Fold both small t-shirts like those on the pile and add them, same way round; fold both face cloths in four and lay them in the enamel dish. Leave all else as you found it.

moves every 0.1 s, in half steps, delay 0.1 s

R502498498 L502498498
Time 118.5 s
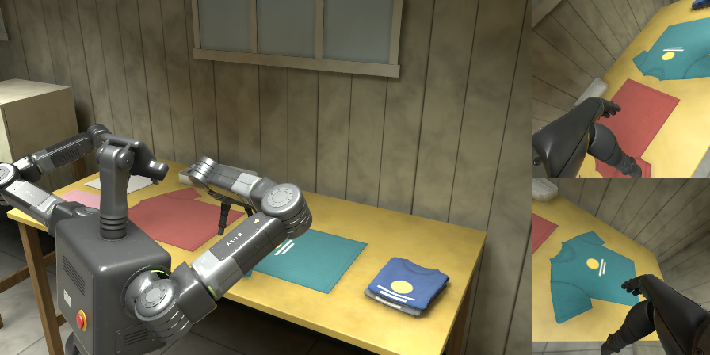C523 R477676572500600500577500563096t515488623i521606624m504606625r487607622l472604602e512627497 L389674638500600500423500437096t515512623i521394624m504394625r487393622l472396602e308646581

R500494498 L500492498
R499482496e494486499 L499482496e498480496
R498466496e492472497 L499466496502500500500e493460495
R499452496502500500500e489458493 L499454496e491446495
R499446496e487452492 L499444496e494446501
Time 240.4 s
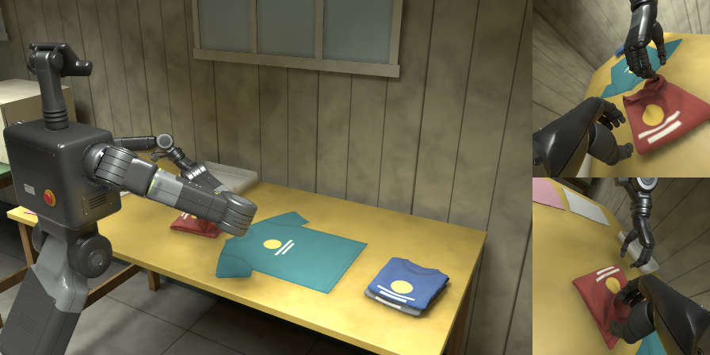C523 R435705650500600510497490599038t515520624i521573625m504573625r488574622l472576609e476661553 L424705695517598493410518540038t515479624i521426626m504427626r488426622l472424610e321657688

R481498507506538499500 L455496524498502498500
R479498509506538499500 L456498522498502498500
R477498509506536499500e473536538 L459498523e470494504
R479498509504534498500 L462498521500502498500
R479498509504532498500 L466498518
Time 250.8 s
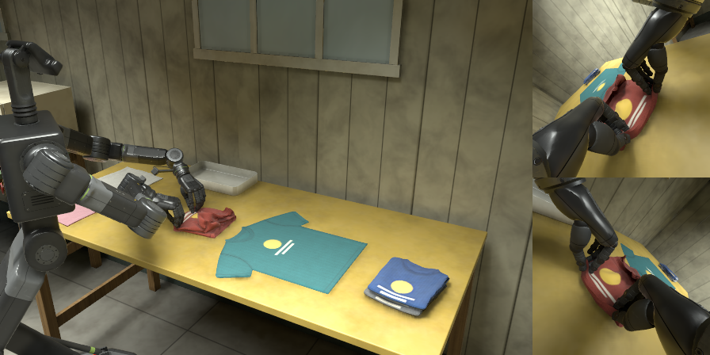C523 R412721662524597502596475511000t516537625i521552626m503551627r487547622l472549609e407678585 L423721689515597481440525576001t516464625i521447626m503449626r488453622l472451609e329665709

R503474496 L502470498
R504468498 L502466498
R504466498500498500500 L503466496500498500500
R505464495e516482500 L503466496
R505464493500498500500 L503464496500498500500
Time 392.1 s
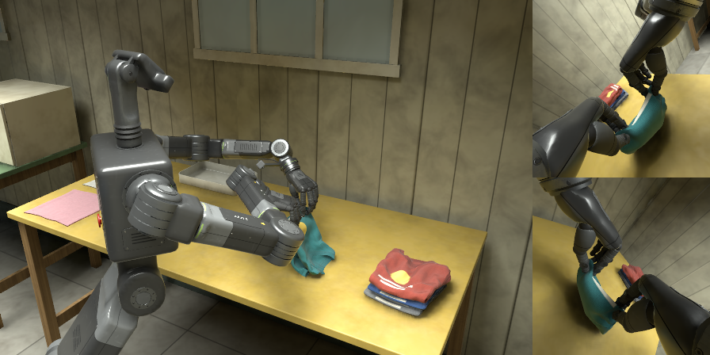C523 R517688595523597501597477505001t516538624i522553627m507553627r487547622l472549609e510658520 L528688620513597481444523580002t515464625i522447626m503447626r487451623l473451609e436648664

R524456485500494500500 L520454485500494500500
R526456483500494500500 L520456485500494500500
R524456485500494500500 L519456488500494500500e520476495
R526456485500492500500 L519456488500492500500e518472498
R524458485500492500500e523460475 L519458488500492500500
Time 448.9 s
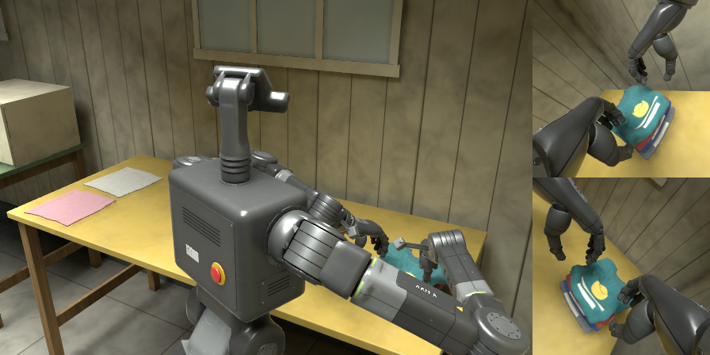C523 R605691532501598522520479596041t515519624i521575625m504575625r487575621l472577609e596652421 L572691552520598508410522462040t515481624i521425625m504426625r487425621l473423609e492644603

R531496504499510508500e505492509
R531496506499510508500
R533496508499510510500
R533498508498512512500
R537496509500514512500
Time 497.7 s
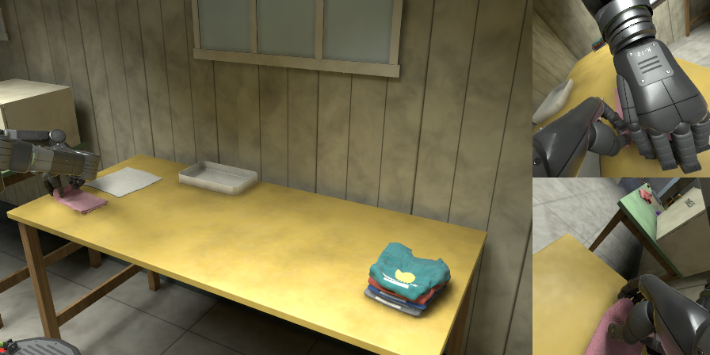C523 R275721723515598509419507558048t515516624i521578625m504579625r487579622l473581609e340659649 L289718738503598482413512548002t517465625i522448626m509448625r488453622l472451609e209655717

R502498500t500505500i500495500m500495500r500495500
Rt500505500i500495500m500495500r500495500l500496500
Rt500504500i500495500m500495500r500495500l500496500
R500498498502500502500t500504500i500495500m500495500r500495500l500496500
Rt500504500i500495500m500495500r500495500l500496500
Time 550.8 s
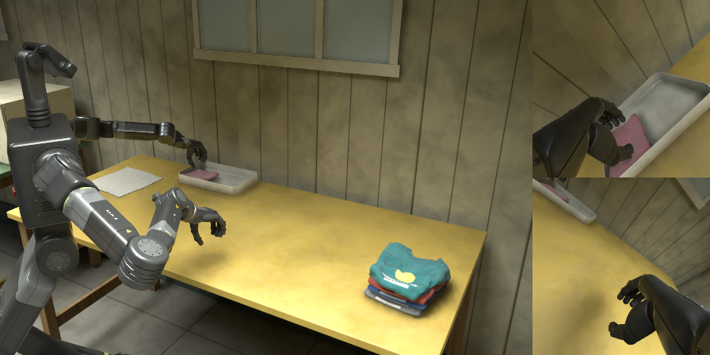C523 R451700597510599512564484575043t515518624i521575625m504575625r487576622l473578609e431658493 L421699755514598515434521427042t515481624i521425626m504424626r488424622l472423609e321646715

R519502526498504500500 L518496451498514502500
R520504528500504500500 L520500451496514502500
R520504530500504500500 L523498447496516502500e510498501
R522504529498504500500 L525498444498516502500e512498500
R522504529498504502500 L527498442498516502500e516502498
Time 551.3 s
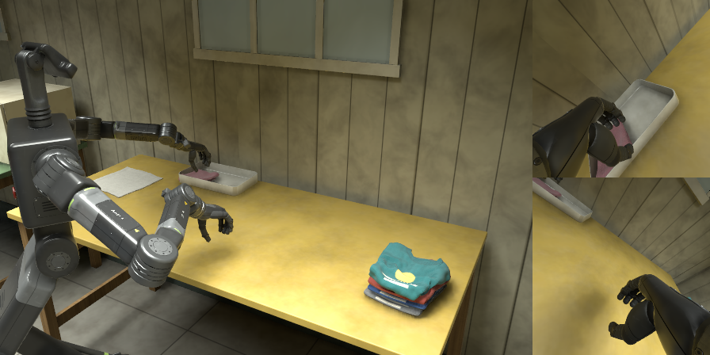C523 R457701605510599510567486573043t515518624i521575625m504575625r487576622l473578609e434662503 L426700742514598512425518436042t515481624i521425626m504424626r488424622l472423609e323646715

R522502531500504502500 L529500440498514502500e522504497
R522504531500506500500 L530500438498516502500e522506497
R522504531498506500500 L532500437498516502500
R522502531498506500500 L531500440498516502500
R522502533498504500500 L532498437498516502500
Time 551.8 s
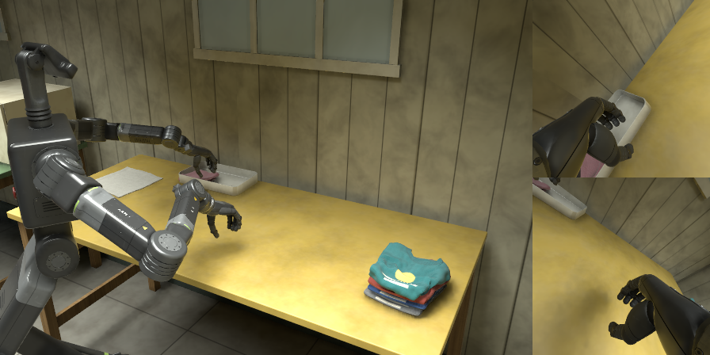C523 R463703613509599509570488570043t515518624i521575625m504575625r487576622l473578609e437664513 L434700727513599508417515447042t515481624i521425626m504424626r488424622l472423609e329648714

R522504531498504500500 L535500439498516502500
R522502531500504502500 L535500439498516502500
R522502531500506502500 L533500441498514502500
R522502531500506500500e509498541 L533500439498514502500
R522502531498506500500 L533502441498514502500
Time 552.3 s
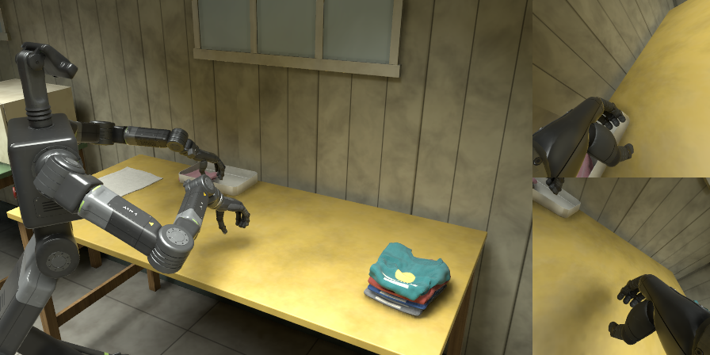C523 R469704622508599507574490567043t515518624i521575625m504575625r487576622l473578609e439665523 L443701712511599505410513459042t515481624i521425626m504424626r488424622l472423609e337651712

R520504530 L531504446498514502500
R520502530500504500500 L532506448498514502500
R520502528500504500500 L530506450500514502500e539502487
R520502528500504500500 L530506450500512502500
R517502526500504502500 L528506454500510502500
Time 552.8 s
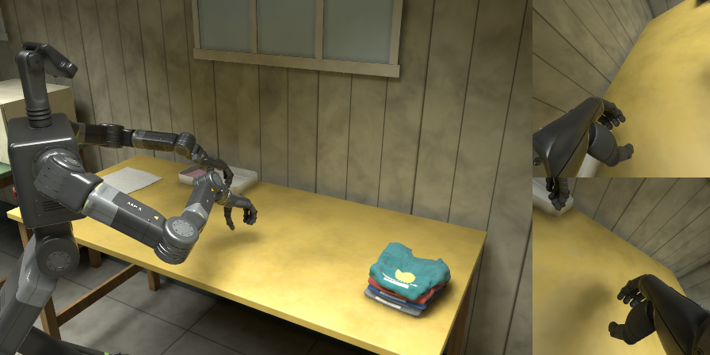C523 R474706630507600506576491564043t515518624i521575625m504575625r487576622l473578609e441665533 L451703699510599503405510470042t515481624i521425626m504424626r488424622l472423609e346652709

R517502524500504500500 L529510456498510502500
R517500522498504500500 L527508460498510502500
R513502521498504500500 L525506462500510502500
R512500519 L522506465500508502500
R512500517500502500500 L520506465500508500500
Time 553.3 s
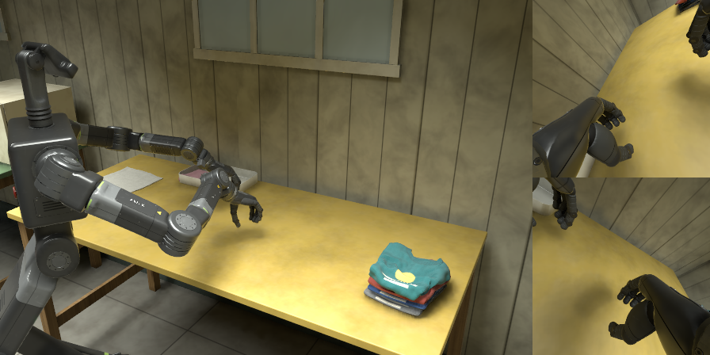C523 R479707636506600504578493562043t515518624i521575625m504575625r487576622l473578609e441665541 L458706689507600502403508478042t515481624i521425626m504424626r488424622l472423609e355654704

R512500515500502500500 L519506471500508500500
R508500513500502500500 L517506474
R505498507500502500500 L510502483500504502500
hold
L498498498500500500500
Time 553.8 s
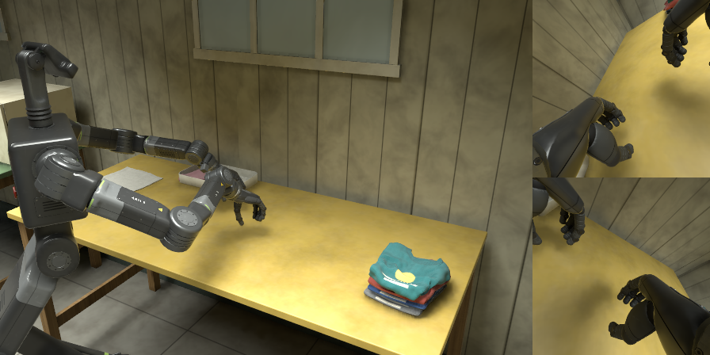C523 R481707639506600504579493561043t515518624i521575625m504575625r487576622l473578609e441664545 L462707684507600501402507482042t515481624i521425626m504424626r488424622l472423609e359655702

R498498498
hold
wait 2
R499498496
hold
hold
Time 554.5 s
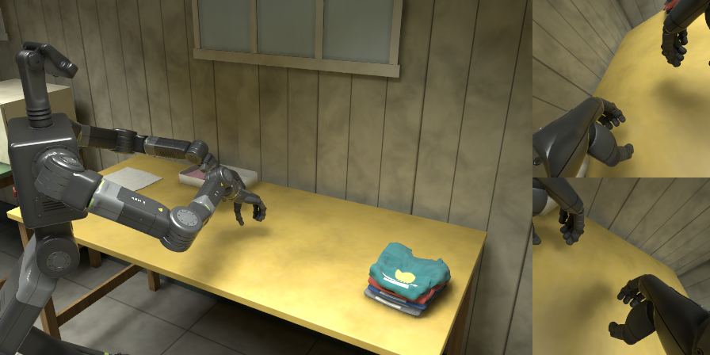C523 R481707639506600504579493561043t515518624i521575625m504575625r487576622l473578609e441664544 L462707684507600501402507482042t515481624i521425626m504424626r488424622l472423609e359656702

hold
B499502502
B495508507
L498496500 B490516516
R492496503 B485524524
B480532532
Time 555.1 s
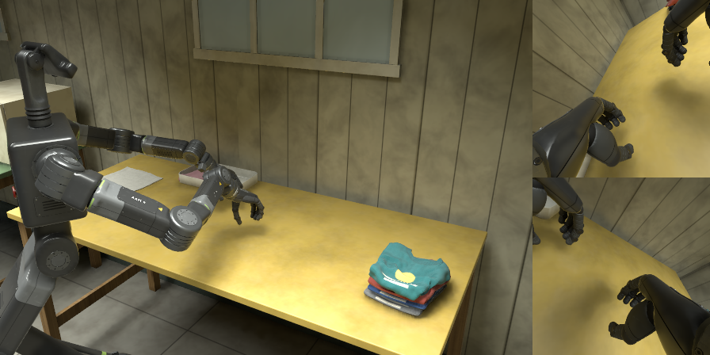C523 R475707645505600504577493563043t515518624i521575625m504575625r487576622l473578609e436664552 L454707690506600502403507479042t515481624i521425626m504424626r488424622l472423609e347655706

B475539538
B472545544
B469549549
B465553553
B463555555
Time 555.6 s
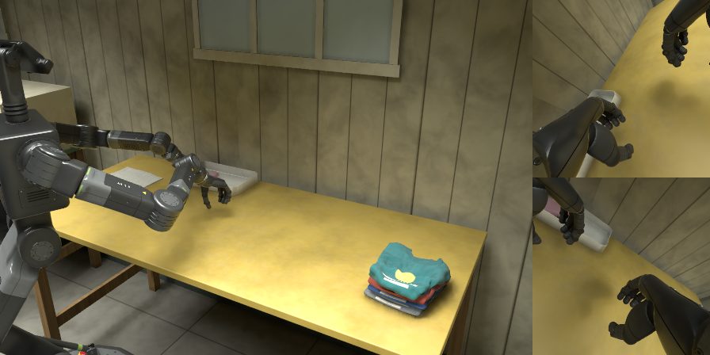C523 R438707680505600505566493575043t515518624i521575625m504575625r487576622l473578609e414664583 L411707721506600503407507463042t515481624i521425626m504424626r488424622l472423609e300655719

B462557558
B462557558
B464555555
B465553553
B468549550
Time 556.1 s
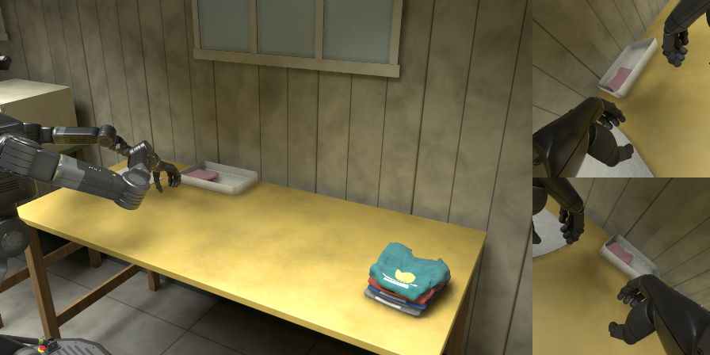C523 R383707715504600506548493587043t515518624i521575625m504575625r487576622l473578609e381664615 L347707749506600504417507444042t515481624i521425626m504424626r488424622l472423609e240655724

B471545545
B476538538
B480531531
B485525524
B490516516
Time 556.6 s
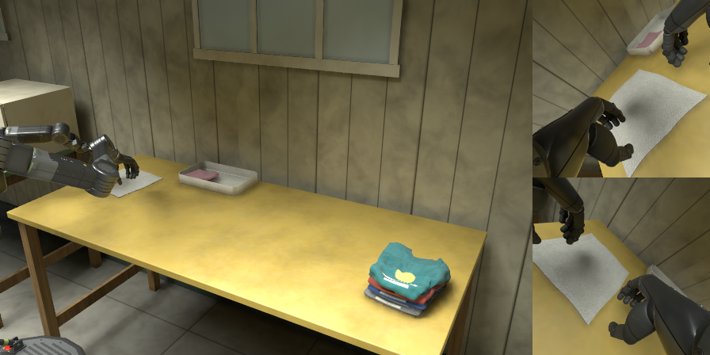C523 R340707732503600506535493594043t515518624i521575625m504575625r487576622l473578609e356664631 L300707760505600505427507433042t515481624i521425626m504424626r488424622l472423609e202655720

B495507508
hold
hold
hold
hold
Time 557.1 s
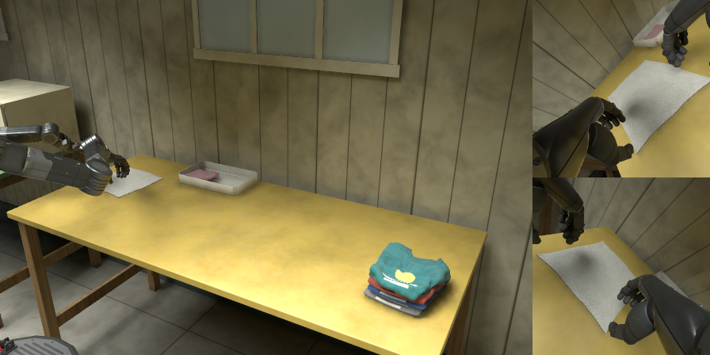C523 R335707733502600506533493594043t515518624i521575625m504575625r487576622l473578609e353664633 L295707761505600505428507431042t515481624i521425626m504424626r488424622l472423609e198655719

hold
hold
hold
hold
R502502498 L502502498
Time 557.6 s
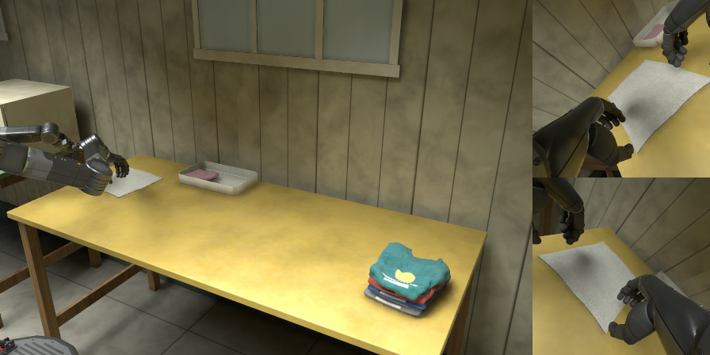C523 R335707734503600506533493594043t515518624i521575625m504575625r487576622l473578609e353664633 L294707761505600505428507431042t515481624i521425626m504424626r488424622l472423609e198655719

R500508498 L500508498
R499514496 L500514498
R499516496 L502516498500502500500
R501518496 L502518498
R502520498 L502520498
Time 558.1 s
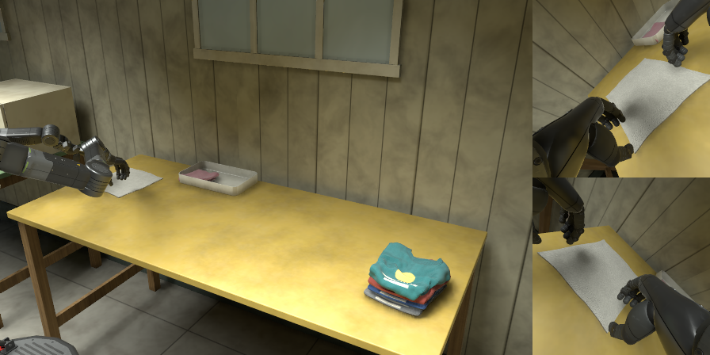C523 R335710733503600506533493594043t515518624i521575625m504575625r487576622l473578609e352666632 L294711761505600505427507431042t515481624i521425626m504424626r488424622l472423609e199657718

R502522498 L502522498
R502522498500502500500 L502522500
R501524496 L500522500502502500500
R501524496 L500522498
R502522498 L502522498500502500500
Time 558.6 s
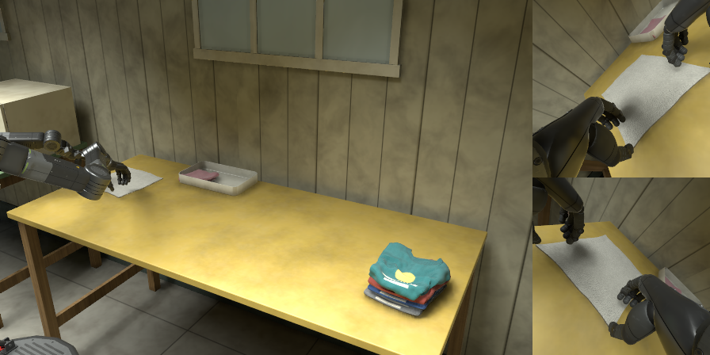C523 R335717733503600506533493594043t515518624i521575625m504575625r487576622l473578609e351668631 L294717761505600505427507432042t515481624i521425626m504424626r488424622l472423609e200660717

R502520498 L502520498
R502520498 L502518500
R501518496 L502516500
R502514498 L502514498
R500510498 L500512498500502500500
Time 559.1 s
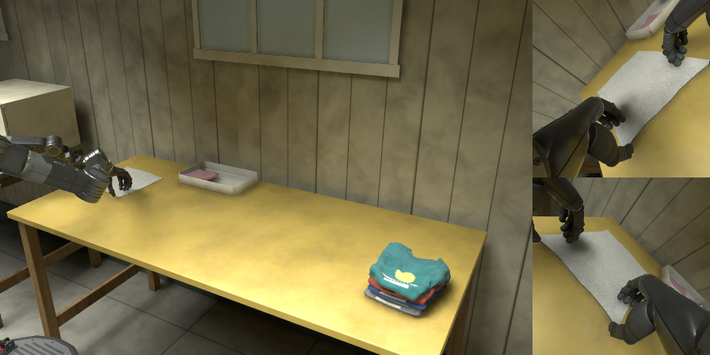C523 R336722733503600506533493594043t515518624i521575625m504575625r487576622l473578609e350670631 L295722761505600505426507433042t515481624i521425626m504424626r488424622l472423609e202662716

R500506498 L500506498
hold
hold
hold
R500498500t500505500i500495500m500495500r500495500l500496500 L502498500t500495500i500506500m500505500r500505500l500504500
R502498502
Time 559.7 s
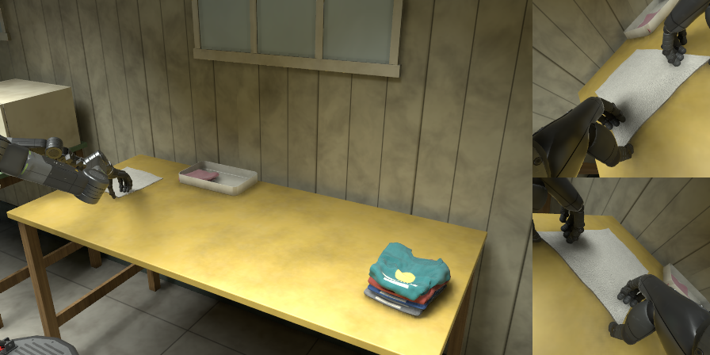C523 R336724733503600506533493594041t515519624i521574626m504574625r487575622l473577609e349671631 L295724762505600504426507433040t515481624i521426626m504425626r488425622l472423609e202662716

R502498504i500494500m500495500r500495500l500496500 L504498501t500495500i500506500m500506500r500505500l501504500
R502498504t500504500i500494500m500495500r500495500l500496500 L504498503t500496500i500506500m500506500r500505500l501505500
R501496504i500494500m500495500r500495500l500496500 L504498503t500496500i500506500m500506500r500505500l500505500
R502496504t500504500i500494500m500495500r500494500l500496500 L504498501i500506500m500506500r500505500l500505500
R502498504t500504500i500494500m500495500r500494500l500495500 L502498502t500496500i499507499m500506499r500505500l500505500
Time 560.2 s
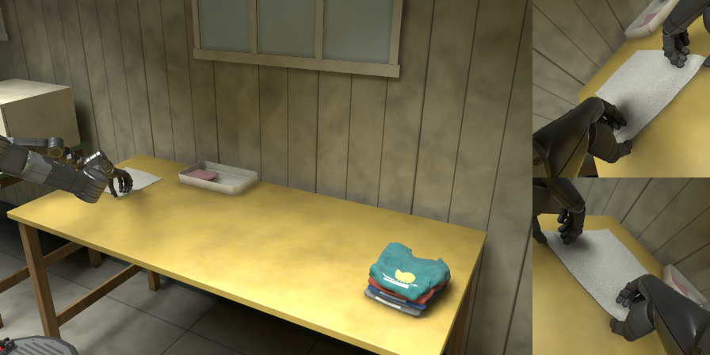C523 R336724734503600506533493594026t515525624i521565626m504566625r487566622l472570609e349670632 L296724763505600504426507433024t515474624i521435626m504435626r488434622l472431609e204662716

R502498504t500504500i500494500m500495500r500494500l500495500 L502498502t500496500i500507499m500506499r500505500l500505500
R501498504t500504500i500493499m500495500r500494500l500495500 L502498502t500496500i500506500m500505500r500506500l500506500
R501498504t500504500i500493499m500495500r500494500l500494500 L504498501t500496500i500505500m500504500r500506500l500506500
R501498504t500504500i500494500m500495500r500494500l500494500 L504498503t500496500i500505500m500504500r500506500l500506500
R502498504t500504500i500495500m500495500r500494500l500494500 L504498503t500496500i500506500m500505500r500506500l500506500
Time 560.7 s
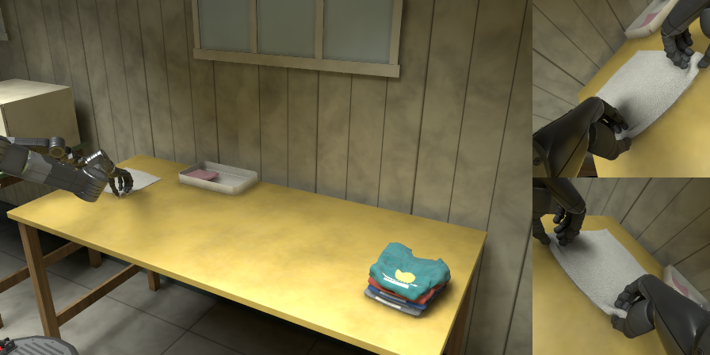C523 R337724736503600506533493594012t515531624i521556626m504558625r487557622l472562610e348670633 L297724764505600504426507433011t515468624i521444626m504442625r488443622l472440610e205662716

R502498504t500505500i500494500m500495500r500494500l500494500 L504498501t500495500i500506500m500505500r500506500l500506500
R502498502t499505500i500494499m500495500r500494500l500494500 L504498501t500495500i500506499m500505500r500506500l500506500
R502498502502502500500t499506500i500494499m500495500r500494500l500494500 L504500501t500494500i500506499m500505500r500506500l500506500
R502498504t499508500i500494499m500494500l501494500 L504500501t499493500m500505500r500505499l501505500
Rt500509499m500494500l501495500 Lt499497499m500506500
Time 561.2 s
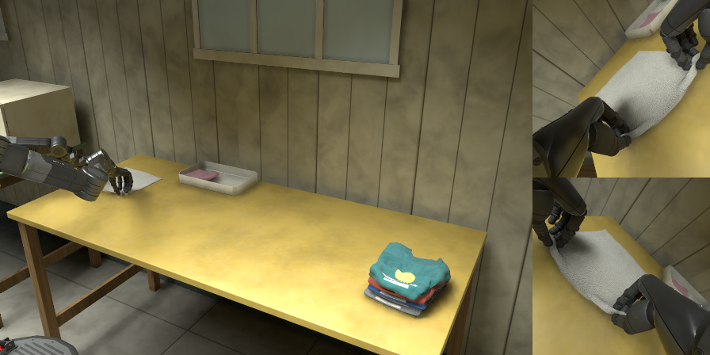C523 R337724737503600507534492594004t515533626i521551626m504552626r487548622l472552610e347670634 L299723764505600504426507433003t516466626i522449626m504448626r488452622l472449610e207662716

Rt500513496i499494498m500497498 L500500500t500486496i499507497m500504498
Rt502530488i498484493m501492495 Lt502469487i497516493m500508495
Rt505543477i497476488m501488493 Lt505455477i496523488m501511493
Rt507547473i498473486m501487493 Lt506451473i495524487m501511494
hold
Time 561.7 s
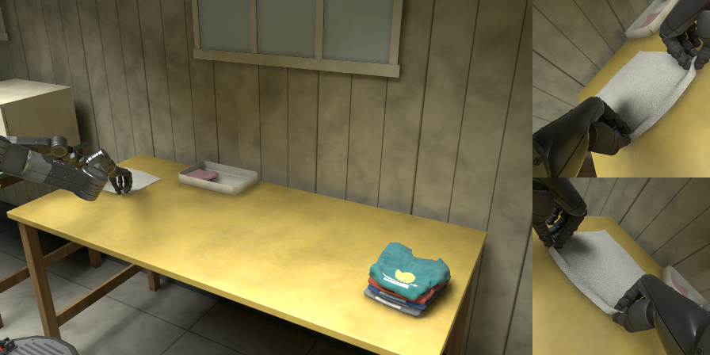C523 R338724737503600507534492594000t515536625i520550626m504550626r487547622l473549610e347670634 L299723765505600504426507433000t515464625i523451625m505451625r488453621l473451610e207662716

hold
Rm501487493 Lm498512493
hold
R498496496 L498498496
R495490491m502487493 L495492491i495526486
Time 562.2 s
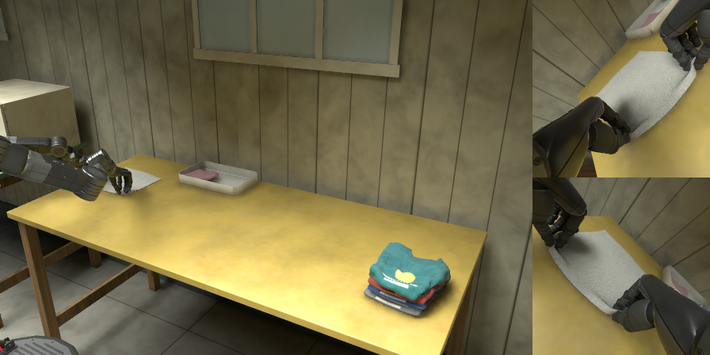C523 R337723737503600507534492594000t515536625i521550625m503550625r487547622l473549610e347670634 L299723765505600504426507433000t515463625i523450626m506450625r488453621l473451610e207662716

R492484487 L490484485
R490480483 L488478481
R488478481e513492492 L485478480
R487482479 L485484478
R487486477 L487488475
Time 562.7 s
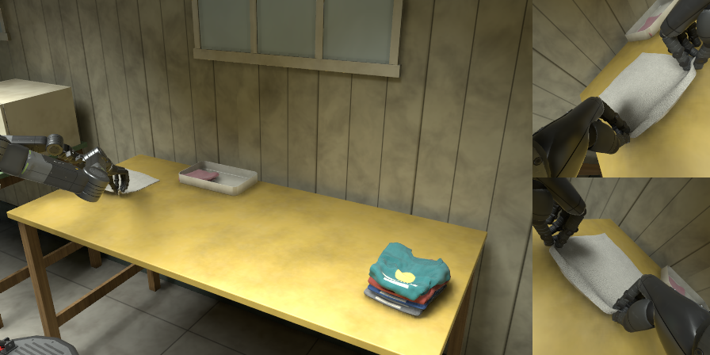C523 R335719734503600507534492594000t515536625i521550625m503550626r487547622l473549610e350669631 L296720760505600505426507433000t515463625i522450626m506450625r488453621l473451610e201661716

R485494474 L485490474e476496503
R484492472498498500500 L484492470e476496501
R484492468 L482492466500498500500e474500499
R482492466 L479494464
R481498464 L477496463
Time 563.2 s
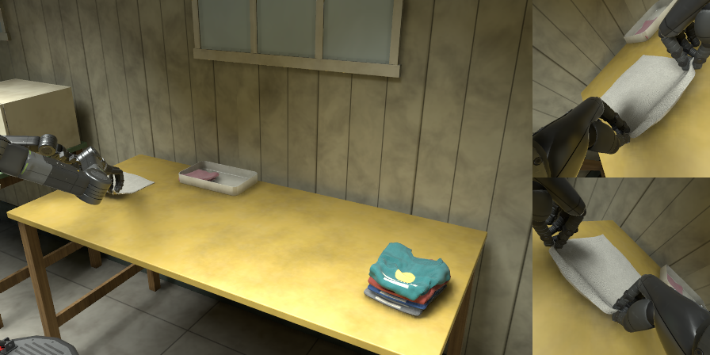C523 R331718726503600507533493594000t515536625i521550626m503550626r487547622l473549610e353671627 L291718753505600505426507433000t515463625i522450626m506450625r488453621l473451610e194661716

R479496462500498502500 L479494460
R479494460 L477494459500498500500
R479496458500498500500 L476496457
R477496459 L474494457500498500500
R476496457500498500500 L474496455
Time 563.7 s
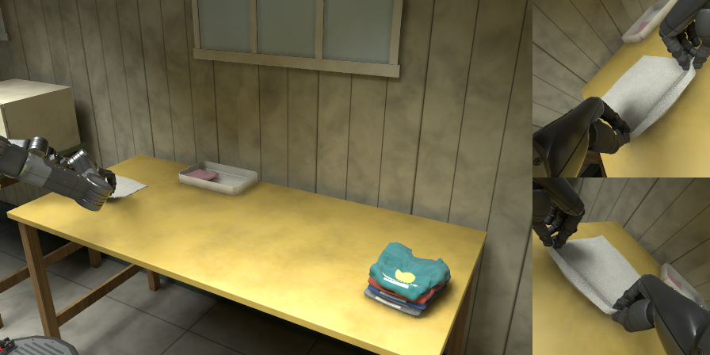C523 R325717717502600507532493594000t515536625i521550626m503550626r487547622l473549610e355673620 L285717743505600505427507432000t515463625i522450626m506450625r488453621l473451610e186663714

R476496457 L474496455500498500500
R477496459498498500500e509500479 L476496455
R477496459 L476494457500498502500
R477494461500498500500 L474496457
R479496458 L474496457498498500500
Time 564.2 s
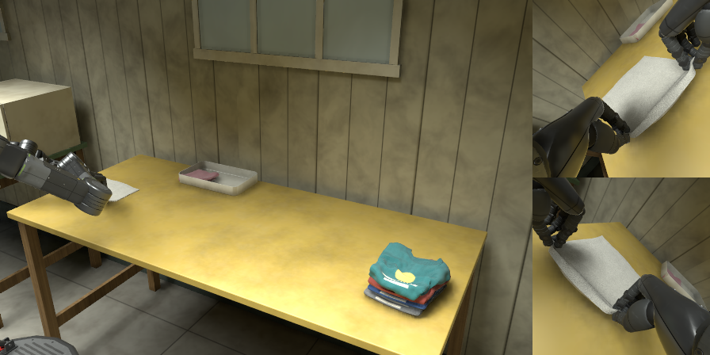C523 R319717706502600507531493595000t515536625i521550626m503550626r487547622l473549610e356674614 L279716732505600505428507431000t515463625i522450626m506450625r488453621l473451610e179664711

R479494458498498500500 L476494457498498500500e479496495
R477494459498498500500 L476494457
R479496462 L479494458
R479496462498498500500 L479496460498498502500
R481494464 L479494462
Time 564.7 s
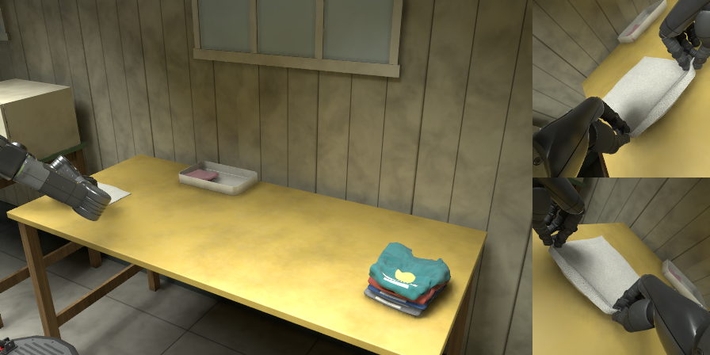C523 R314716696502600506529494595000t515536625i521550626m503550626r487547622l473549610e357676609 L273716721504600504429506430000t515463625i522450626m506450625r488453621l473451610e174664709

R482496466498498500500 L479494464
R482496466 L481496464
R482496468498498500500e505500491 L482496466498498502500
R484496470 L482496468
R487496474 L484496470
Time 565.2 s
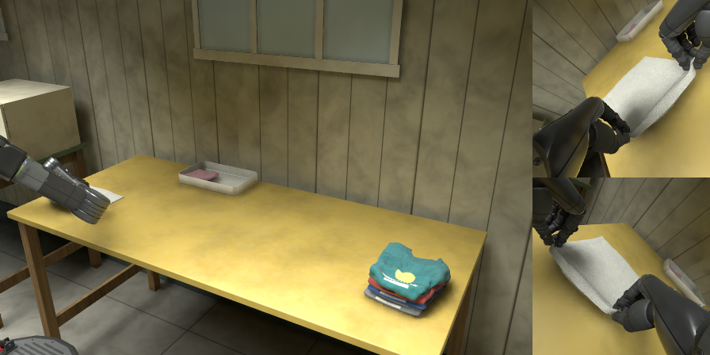C523 R309715688502600505528495596000t515536625i521550626m503550626r487547622l473549610e357677606 L268715713503600504430505429000t515463625i522450626m506450625r488453621l473451610e171665707

R487496474498500500500 L484496472498500502500
R487496475 L487496475
R487496477498498500500 L487496477
R490498481 L487498479e494496499
R492498485 L492498483498498500500
